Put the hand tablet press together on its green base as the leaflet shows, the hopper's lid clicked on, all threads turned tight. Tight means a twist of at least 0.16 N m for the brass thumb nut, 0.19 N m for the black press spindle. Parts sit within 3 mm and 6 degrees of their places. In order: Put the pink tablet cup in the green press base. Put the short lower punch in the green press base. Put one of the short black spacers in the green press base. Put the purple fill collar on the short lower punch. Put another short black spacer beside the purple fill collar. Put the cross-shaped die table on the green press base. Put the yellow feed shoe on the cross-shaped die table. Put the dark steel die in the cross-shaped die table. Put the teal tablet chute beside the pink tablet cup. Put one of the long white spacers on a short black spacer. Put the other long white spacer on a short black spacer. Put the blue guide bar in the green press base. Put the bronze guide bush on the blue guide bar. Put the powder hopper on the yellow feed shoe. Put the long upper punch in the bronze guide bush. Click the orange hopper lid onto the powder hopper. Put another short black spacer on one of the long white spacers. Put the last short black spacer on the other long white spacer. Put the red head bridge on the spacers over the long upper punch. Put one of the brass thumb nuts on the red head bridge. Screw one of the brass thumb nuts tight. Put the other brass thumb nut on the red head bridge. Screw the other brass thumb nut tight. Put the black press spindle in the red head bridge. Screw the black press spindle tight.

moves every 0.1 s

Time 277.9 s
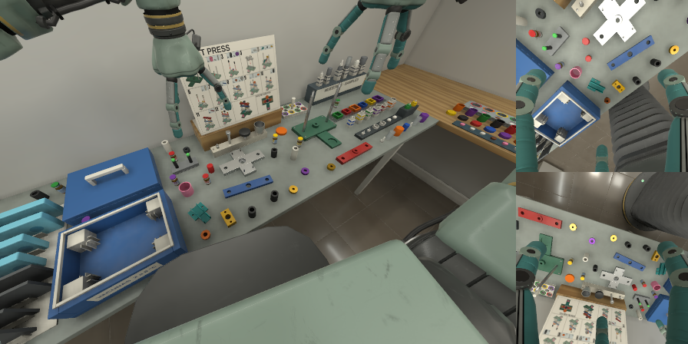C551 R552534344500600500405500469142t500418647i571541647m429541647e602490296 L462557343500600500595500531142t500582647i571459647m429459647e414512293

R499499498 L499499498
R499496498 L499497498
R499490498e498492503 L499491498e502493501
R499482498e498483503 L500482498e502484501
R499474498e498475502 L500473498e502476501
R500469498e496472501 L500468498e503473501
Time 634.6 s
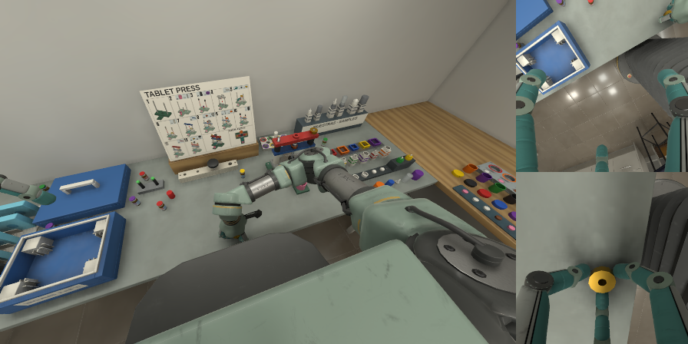C551 R480665307500600500480500402033t500475646i521512647m479513646e544594331 L399557276500600500595500531142t500582647i571459647m429459647e361522223

R501499499t500504500i496497500m504498500
Rt500504501i495497500m504498501
Rt500501500i498499499m501499500
Rt500505497i491495495m508495496
R501498499t500511494i484491491m515491491
R501490499t500515493i481489489m518489489
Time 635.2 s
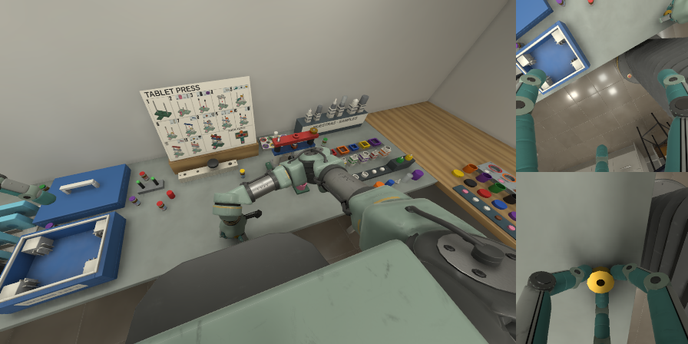C551 R480665307500600500480500402027t500478646i518510646m482511646e544594331 L399557276500600500595500531142t500582647i571459647m429459647e361522223

R502479500500498500500t500512495i485491492m514492492
R504469505500490500500t500510496i488493494m511493495
R506462511500480500500
R511460520500469500500t500511495i486492493m512492494
R516461528500462500500t500513495i484491492m515491492
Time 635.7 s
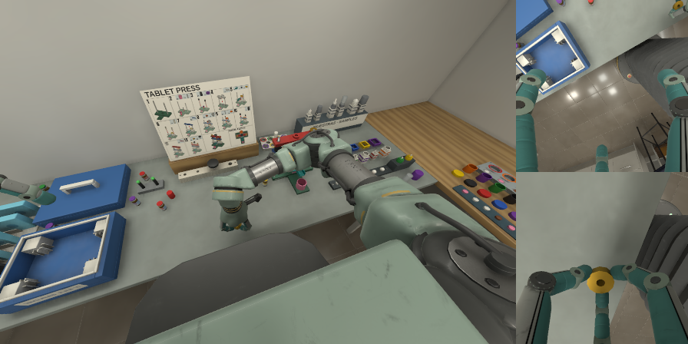C551 R482650312500600500509500400027t500478646i518510646m482511646e546582336 L399557276500600500595500531142t500582647i571459647m429459647e361522223

R520464533500457500500t500514494i483490491m517490491
R520467535499456500500
R520470534499455500500i483489491
R519472534500454500500m516489491
R519474533500454500500
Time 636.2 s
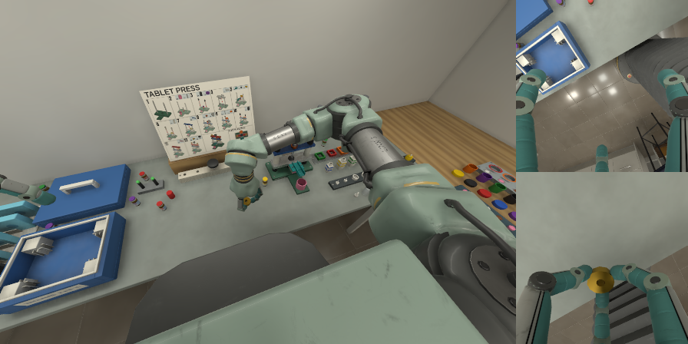C551 R491636328500600500573500431026t500478646i518510646m482511646e557561341 L399557276500600500595500531142t500582647i571459647m429459647e361522222

R518475532500454500500
R518477531500454500500
R518478531500454500500
R518478531500454500500
R518478531500454500500
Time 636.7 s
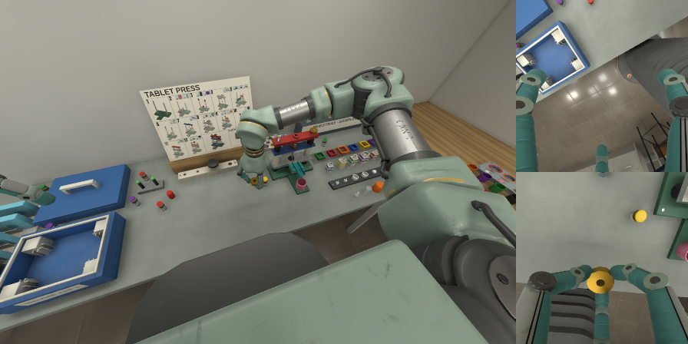C551 R499626343500600500600500498026t500478646i518510646m482511646e565546341 L399557276500600500595500531142t500582647i571459647m429459647e361522222

R518478532500454500500
R518478532500454500500
R519479533500454500500
R520478533500454501500
R520478535500454500500
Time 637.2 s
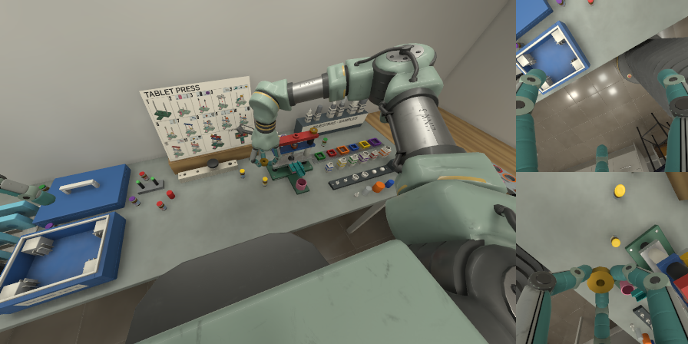C551 R507616359500600500575500566026t500478646i518510646m482511646e571536339 L399557276500600500595500531142t500582647i571459647m429459647e361522222

R520478536500454500500
R522478538500454500500
R523478540500455500500
R523479540501459500500
R521482537500464500500
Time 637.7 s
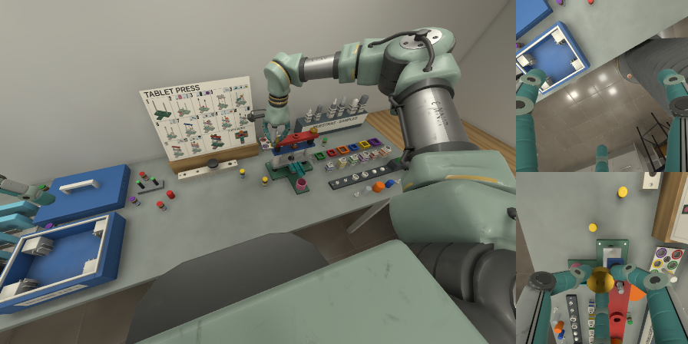C551 R517607378500600500514500599026t500478646i518510646m482511646e573530337 L399557276500600500595500531142t500582647i571459647m429459647e361522222

R517488531500472500500
R513495522500480500500i484489492m516489491
R508499512501489500500
hold
hold
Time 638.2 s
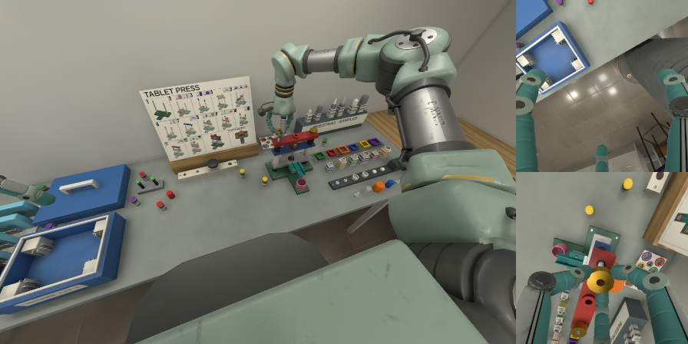C551 R521605386500600500491500600027t500478646i518510646m482511646e571530337 L399557276500600500595500531142t500582647i571459647m429459647e361522222

hold
R500498498500500500500
hold
R501501499
R501507499
R502510499
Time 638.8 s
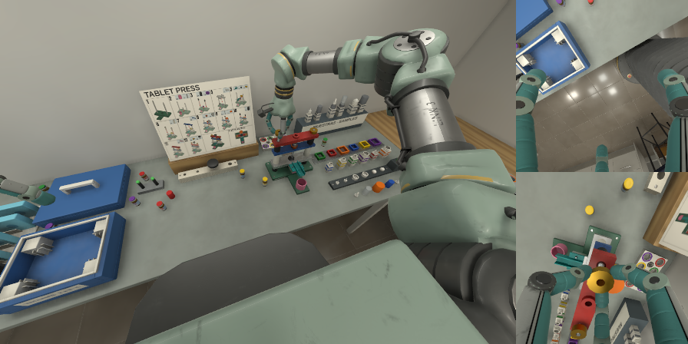C551 R521607386500600500491500600027t500478646i518510646m482511646e571531338 L399557276500600500595500531142t500582647i571459647m429459647e361522222

R501509499
R501507499
R501507499
R501505499
hold
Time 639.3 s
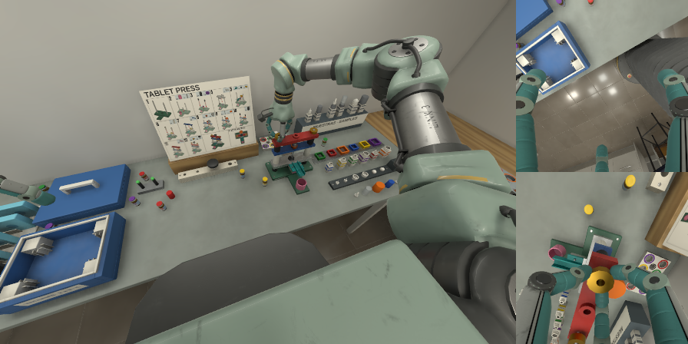C551 R521611386500600500491500600027t500478646i518510646m482511646e571533338 L399557276500600500595500531142t500582647i571459647m429459647e361522222

Rt500515493i484488491m516488491
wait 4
R501498498
hold
hold
R501499498
hold
hold
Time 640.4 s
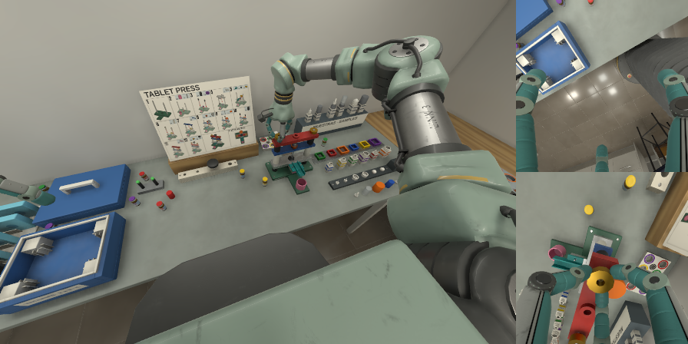C551 R521611386500600500491500600026t500478646i518509646m482510646e571533338 L399557276500600500595500531142t500582647i571459647m429459647e361522222

R500501499
R500503499500502500500
R501503499500514500500
R501501498500530501500
R501500498500548500500
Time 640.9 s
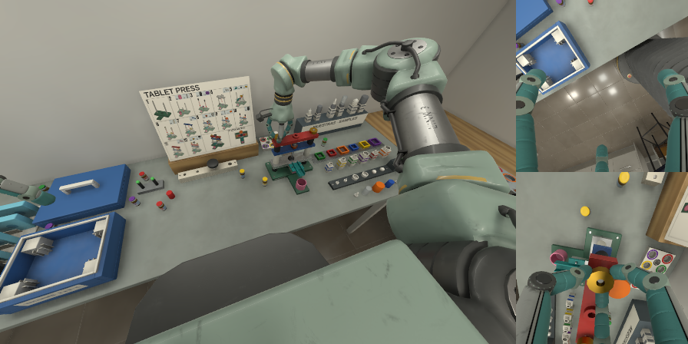C551 R521612386500600500508500600026t500478646i518509646m482511646e571534338 L399557276500600500595500531142t500582647i571459647m429459647e361522222

R501500498500560500500
R501500498500566500500
R501500498500568500500
R501500498500568500500m515487491
R501500498500568500500
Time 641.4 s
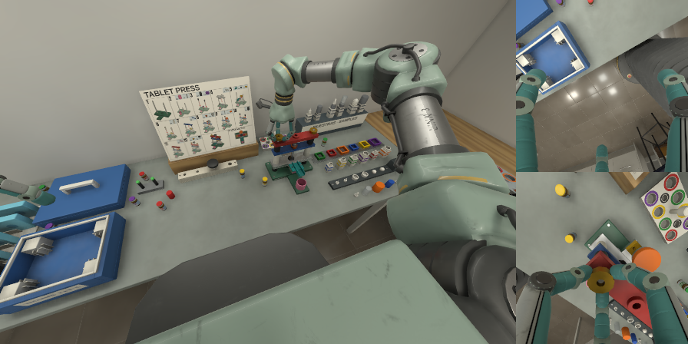C551 R522612386500600500589500545026t500478646i518509646m482511646e572535338 L399557276500600500595500531142t500582647i571459647m429459647e361522222

R501500497500568500500
R500500497500568500500
R500500497500568500500
R500500497500568500500
R500500498500568500500
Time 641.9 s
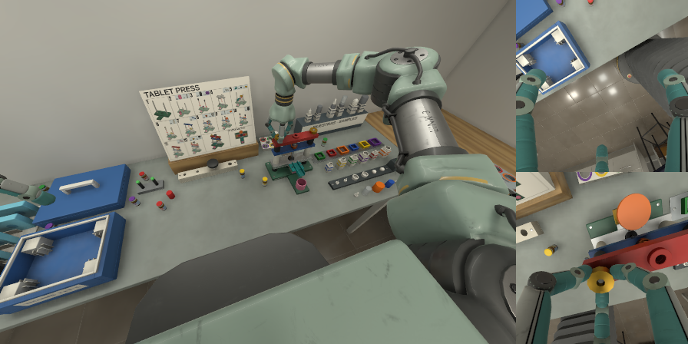C551 R522612385500600501581500441026t500478646i518509646m482511646e573537338 L399557276500600500595500531142t500582647i571459647m429459647e361522222

R499500498500568500500e495503502
R499500498500568500500
R499500498500568500500
R499501498500568500500
R499500499500568500500
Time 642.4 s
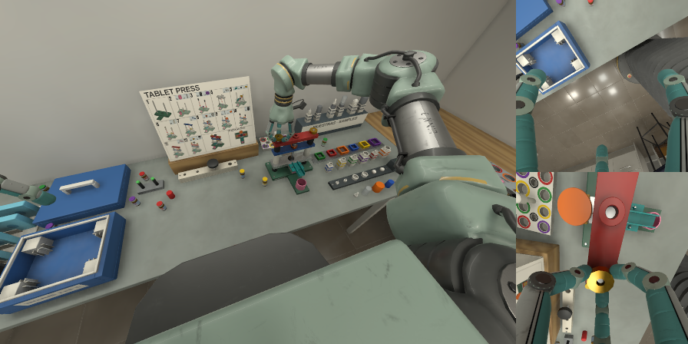C551 R522612385500600500484500401026t500477646i518509646m483510646e573539339 L399557276500600500595500531142t500582647i571459647m429459647e361523222

R500500499500568500500i483490491m513487492
R500500499500568500500
R500500499500568500500
R500500499500568500500
R500500499500568500500
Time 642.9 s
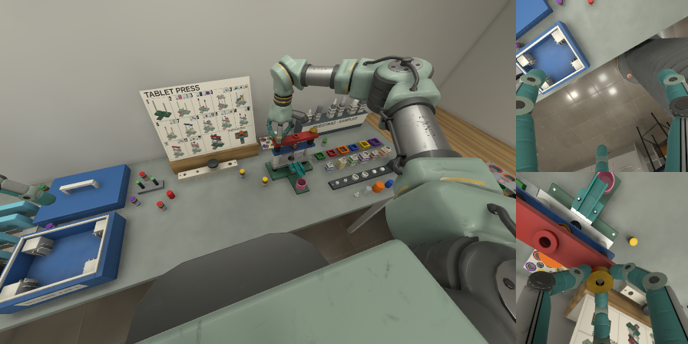C551 R521612385501600500405501469026t500477646i518509646m482510646e573541339 L399557276500600500595500531142t500582647i571459647m429459647e361523222

R500500500500568500500
R501500499500568500500
R501500499500565500500
R501500499500550500500
R501500499500533500500i485489491m515488491
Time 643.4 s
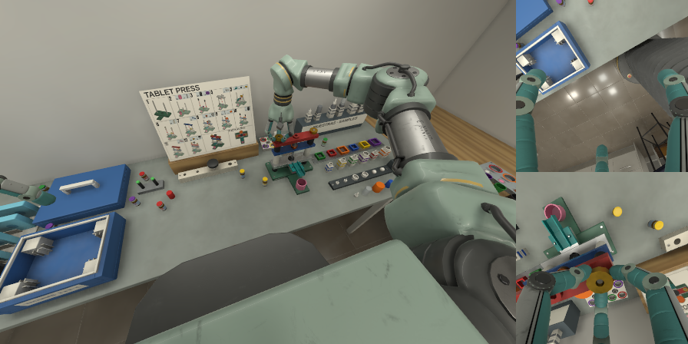C551 R521612386500600500425501566026t500477646i517509646m481509646e574545339 L399557276500600500595500531142t500582647i571459647m429459647e361523222

R501500498500521500500
R501500498500517500500
R501500498500517500500
R500500498500517500500e499518501
R500500498500516500500e499536500 Le500500503
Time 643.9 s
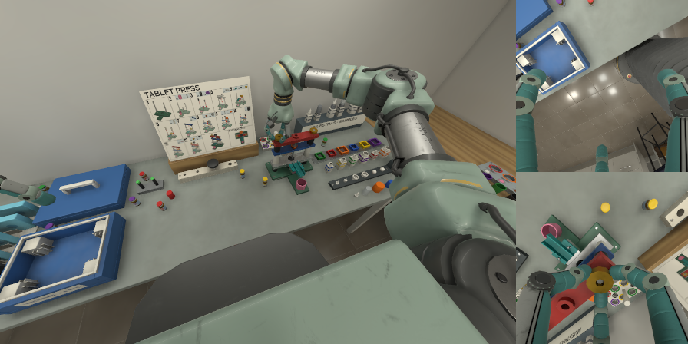C551 R521612386500600500449500586026t500477646i517509646m481509646e574547339 L399557276500600500595500531142t500582647i571459647m429459647e361522222

R501500498500517500500e496548499
R501500498500521500500i486489492e492551497
R501500498500525500500
R501501498500525500500
R501501497500517500500
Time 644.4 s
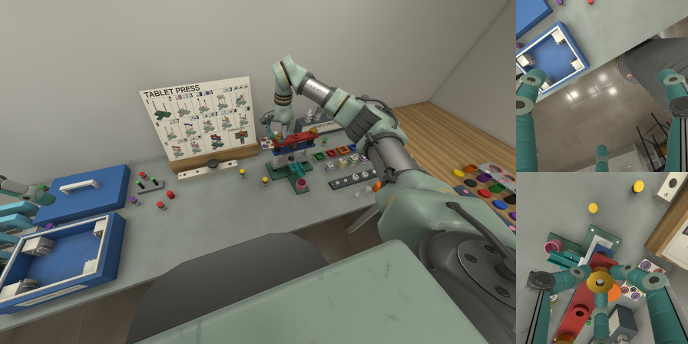C551 R521612386500600500481500598026t500477646i517509646m481510646e572567338 L399557276500600500595500531142t500582647i571459647m429459647e361523222

hold
hold
hold
Rt500510496i490492495m510491495
R500500498500496500500t500502499i498498499m502498499
R500499497500484500500t500499500i501500500m499500500
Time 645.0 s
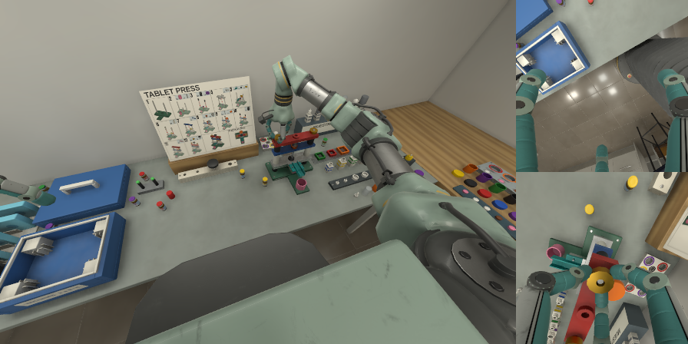C551 R521612386500600500487500599028t500477646i518510646m481511646e571570337 L399557276500600500595500531142t500582647i571459647m429459647e361523222

R501498497500469500500t500498500i502501500m498501500
R501497497500452500500t500496500i503501500m498501500e504482503
R501497499500440500500i503501500m498502500
R501498499500434500500t500499500i502501500
R501499499500432500500
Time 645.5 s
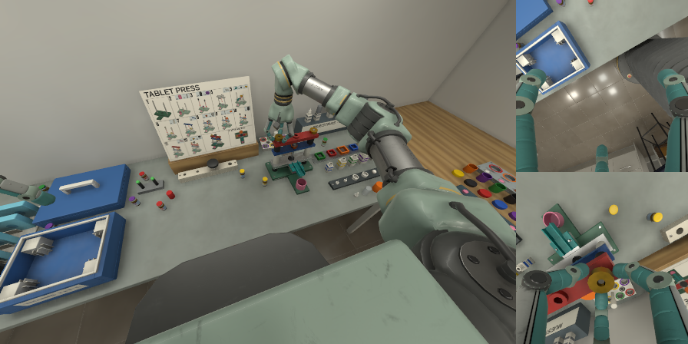C551 R521612385500600500422500563036t500473646i522512647m477513647e573563338 L399557276500600500595500531142t500582647i571459647m429459647e361523222

R501498499500432500500i503502500m499501500
R501498499500433501500t500499501m499501500
R501498499500433501500t500498501m499501500
R501499499500432500500m499501500
R501498499500432500500
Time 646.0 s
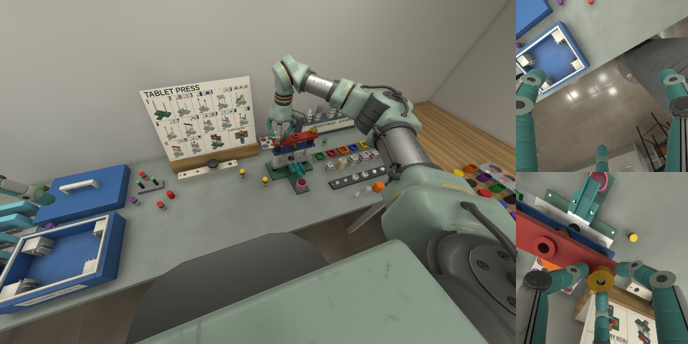C551 R521612385500600500409500459040t500472647i525514647m476514647e575557339 L399557276500600500595500531142t500582647i571459647m429459647e361523222

R501499499500432500500
R501499499500433500500
R501499499500432500500
R501498498500432500500
R501498498500432500500
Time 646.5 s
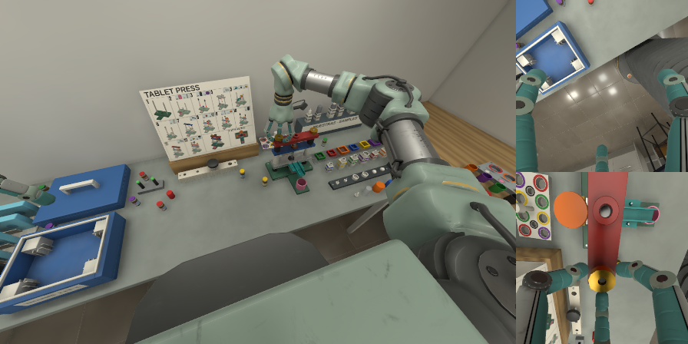C551 R522612385500600500495500400040t500472647i525514647m475514647e575551339 L399557276500600500595500531142t500582647i571459647m429459647e361523222

R501498499500433501500
R501499499500433501500
R501499499500432500500
R501499499500432500500
R500498499500432500500
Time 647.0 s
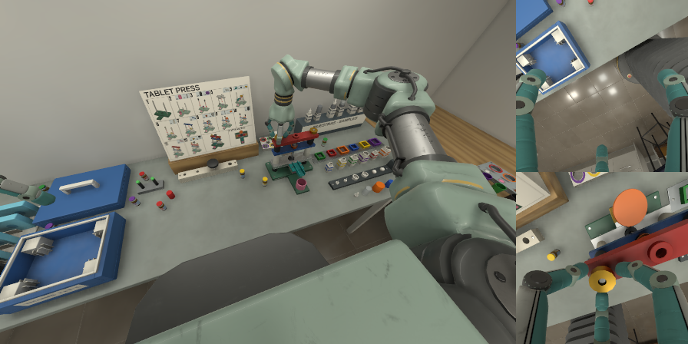C551 R522612385500600500587500450040t500472647i525514647m475514647e575546339 L399557276500600500595500531142t500582647i571459647m429459647e361523222

R501498499500432501500
R501499498500432500500
R501499498500432500500
R500499499500432500500
R501498499500432501500t500504500i496498500m504498500
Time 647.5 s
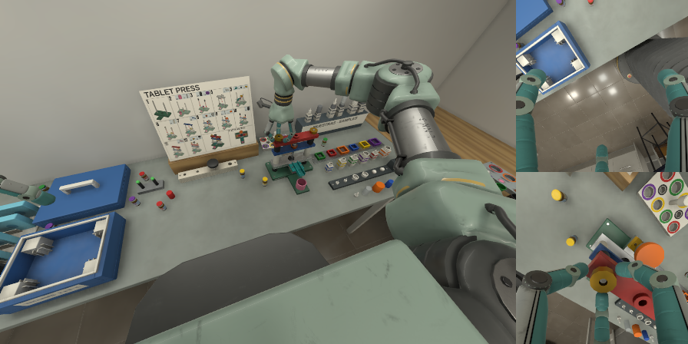C551 R521612385500600500583500555040t500472647i525514647m475514647e574542339 L399557276500600500595500531142t500582647i571459647m429459647e361523222

R501499499500432500500t500505500i495498500m504497500
R501499499500434500500t500505500i495498500m504497500
R501499499500442500500t500505500i495497500m505497500
R501498499500456500500t500505500i495497500m501500500
R501499499500487500500t500500499i498499500
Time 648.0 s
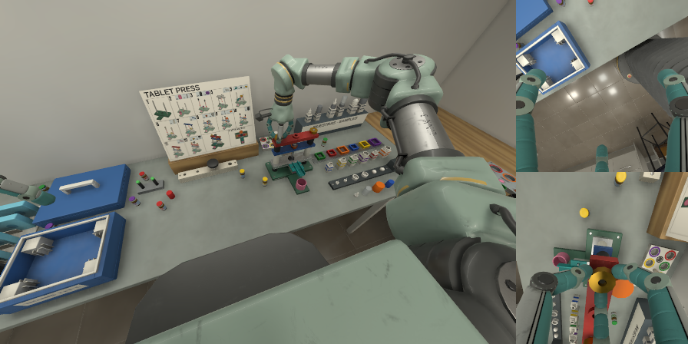C551 R522612385500600500501500600030t500478647i519511647m479511647e574540339 L399557276500600500595500531142t500582647i571459647m429459647e361523222

R501499499500518500500t500506497i493495496m509497496
R501499499500544500500t500510495i487492493m516493493
R501499499500559500500t500511496i486492493m516491493e499509501
R501499499500565500500t500511496i486493493m514492494
R501498499500567500500i485493492m514491493
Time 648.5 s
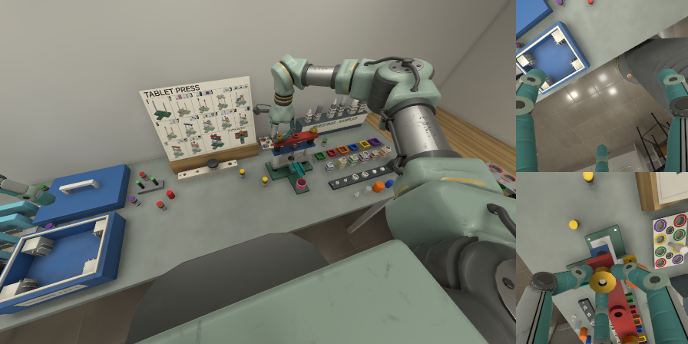C551 R522612385500600500561500580027t500479646i519510647m481511646e574542339 L399557276500600500595500531142t500582647i571459647m429459647e361523222

R501499499500568500500i485494493m513492494
R501499499500568500500t500511495i484493492m514491493
R501498498500568500500
R501498498500567500500t500513495i483492491m516490492
R501499498500568500500t500511495i484493492m514491493
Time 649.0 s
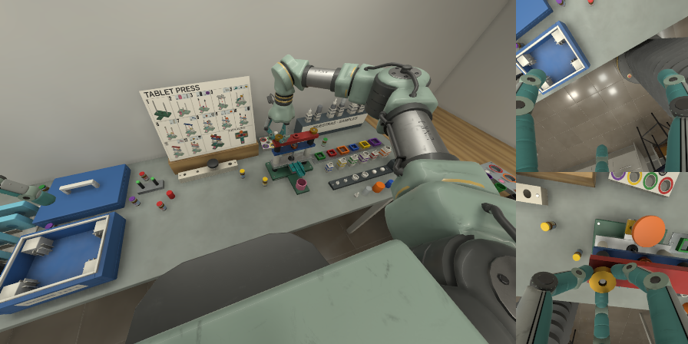C551 R522612385500600500598500483027t500479646i519510647m481510646e575545338 L399557276500600500595500531142t500582647i571459647m429459647e361523222

R501498498500568499500t500512495i482492491m515490492e497512501
R501498498500568499500t500510496i485494493m513492494
R500499498500567500500t500512495i483493492m515491493
R500498498500567500500t500513494i481491490m516490491
R500498497500567500500t500515493i479490489m518489490
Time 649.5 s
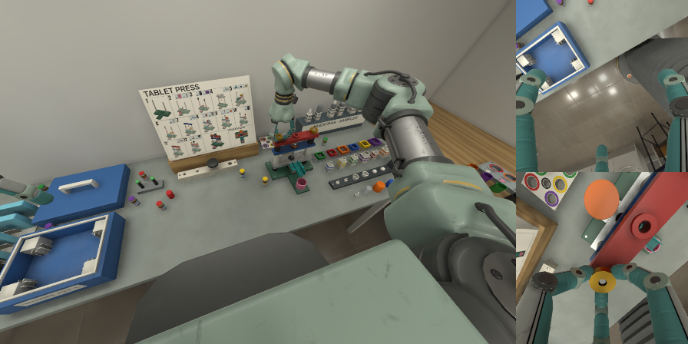C551 R522611386500600500530500405027t500479646i519510647m481510646e575549338 L399556276500600500595500531142t500582647i571459647m429459647e361522222

R500498497500568500500
R500499498500568500500
R500498498500568500500i480491489
R500498498500567500500
R499498498500567500500
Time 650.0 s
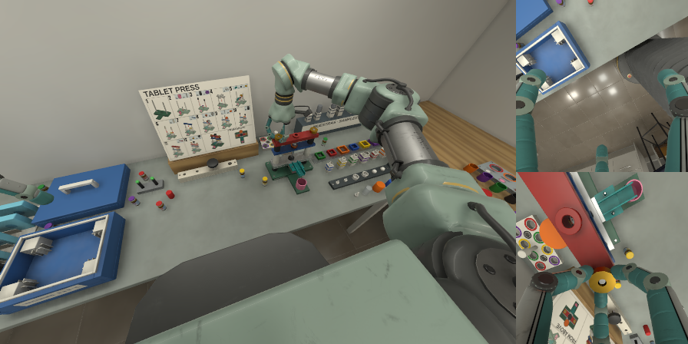C551 R522611385500600500429500430026t500479646i518510646m480510646e575554338 L399556276500600500595500531142t500582647i571459647m429459647e361522222

R499498498500567500500
R499498498500568500500e492516501
R499498498500568500500
R499498498500567500500
R499499499500567500500
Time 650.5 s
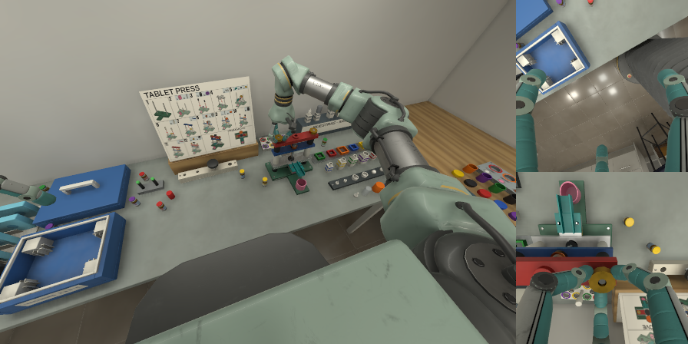C551 R522613385500600500405500531026t500479646i518510646m480509646e574561338 L399557276500600500595500531142t500582647i571459647m429459647e361523222

R499498499500567500500
R500498499500566500500
R500498499500557500500i481490489m519491490
R500498499500546500500e491516499
R500498499500528500500t500513494i483491490m518492491
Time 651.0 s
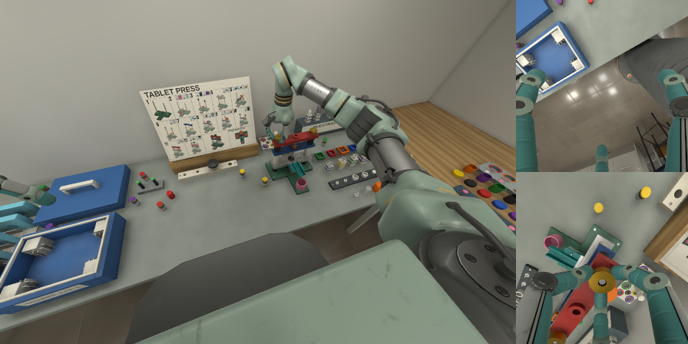C551 R522612385500600500466500594026t500479646i518510646m480509646e572567338 L399557276500600500595500531142t500582647i571459647m429459647e361523222

R500498499500513500500t500512495i484492492m516493493
Rt500513494i483491490m518492491
Rt500515493i481490489m519491490
Rt500513494i482491490m518492491
Rt500511495i485492492m515493493
Rt500504499i494497498m506497498
R500498499501498500500t500499500i501500500m499500500
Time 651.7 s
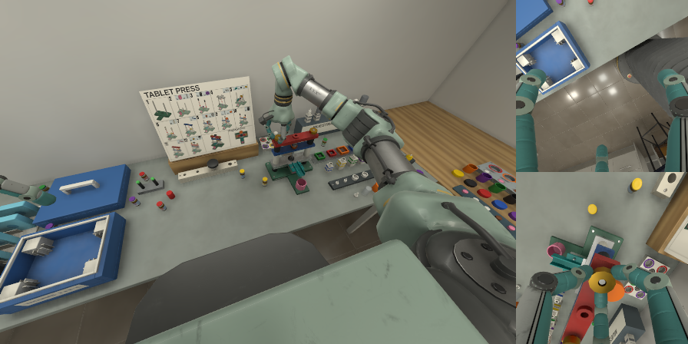C551 R522612385500600499483501599028t500478647i518511647m480510647e571569338 L399557276500600500595500531142t500582647i571459647m429459647e361523222

R500498499501486501500t500498500i502501500m498501500
R501499499500471501500t500497500i503502500m498502500
R501499499500454500500t500497500i504502500m498503500
R501499499500442500500t500496500i504502500m498504500
R501498499500435500500i503502500m498502500
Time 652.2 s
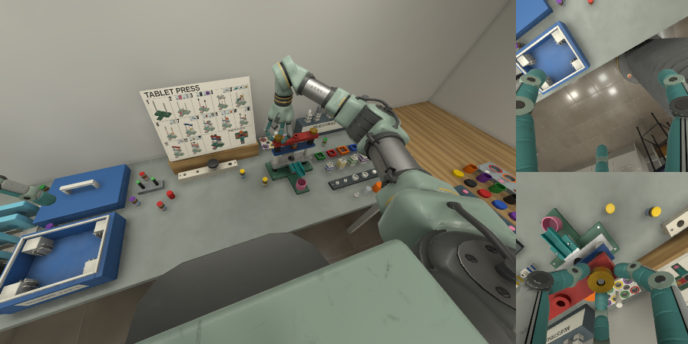C551 R521612385500600500428500569038t500473647i523513647m476513647e573565338 L399557276500600500595500531142t500582647i571459647m429459647e361523222

R501499498500433500500t500498500
R501499498500432500500
R501499499500432500500
R501498499500432500500
R501498499500433501500
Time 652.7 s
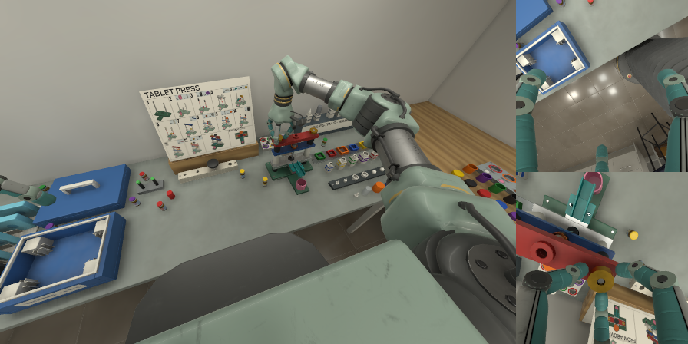C551 R521612385500600500406500467040t500472647i524514647m475514647e574559339 L399557276500600500595500531142t500582647i571459647m429459647e361523222

R501498499500433501500
R501499499500432500500
R501499499500432500500
R501499498500432500500
R501499498500432500500
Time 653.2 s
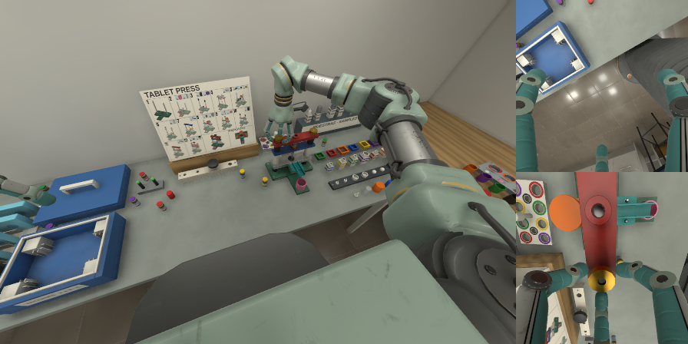C551 R521612385500600500486500401040t500472647i524514647m475514647e575553339 L399557276500600500595500531142t500582647i571459647m429459647e361523222

R501498499500432500500
R501499499500432500500
R500498499500433501500
R501499498500433501500
R501498499500432500500
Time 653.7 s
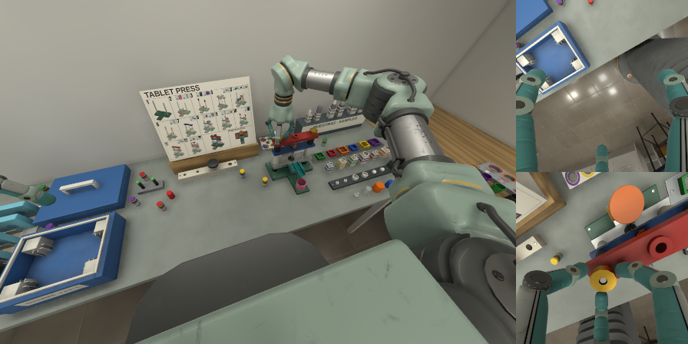C551 R522612385500600500582500442040t500472647i524514647m475514647e575548339 L399557276500600500595500531142t500582647i571459647m429459647e361523222

R501499499500432500500
R501498499500432500500
R501499499500432501500
R501499499500432500500
R501499499500432500500
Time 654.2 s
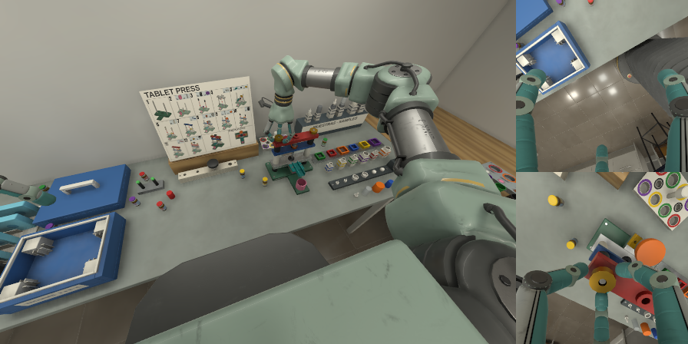C551 R522613385500600500588500547040t500472647i524514647m475514647e574544339 L399557276500600500595500531142t500582647i571459647m429459647e361523222

R501499498500432500500t500504500i497498500m504498500
R501498499500432501500t500505500i496497500m506498500
R501498499500434501500t500505500i496497500m505498500
R501499499500441500500t500505500i496497500m505497500
R500499499500454500500t500505500i498499500m501500499
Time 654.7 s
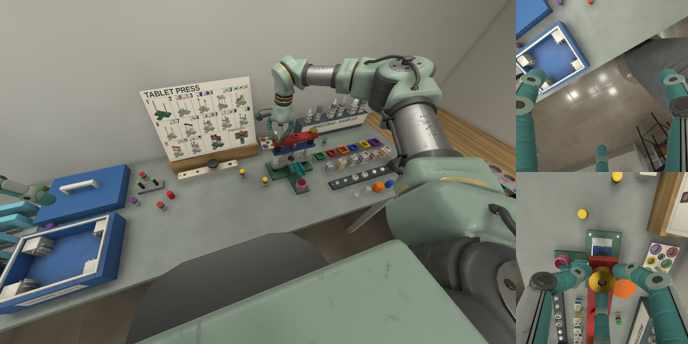C551 R521612385500600500505500600030t500478647i520511647m479511647e574541339 L399557276500600500595500531142t500582647i571459647m429459647e361523222

R500499498500483500500t500502499i497499499m504498498
R501499499500515500500t500508496i491495495m512494494e498506501
R501499499500542500500t500513493i484491491m520490490
R501499499500558500500t500514493i481490490m521488489
R501498499500565500500t500511495i484493492m518489491
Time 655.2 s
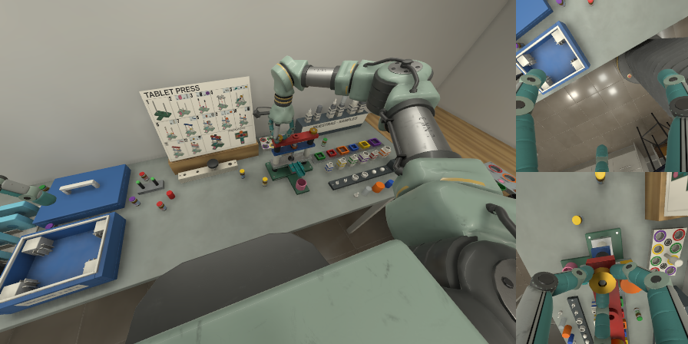C551 R521613385500600500546500589026t500480646i519509646m481512646e574542338 L399557276500600500595500531142t500582647i571459647m429459647e361523222

R501498499500567500500t500509496i487496494m514491493
R501498499500568500500
R501498498500568500500i485496494m514490493
R501498498500568500500i485497494m513490493
R501498498500567500500
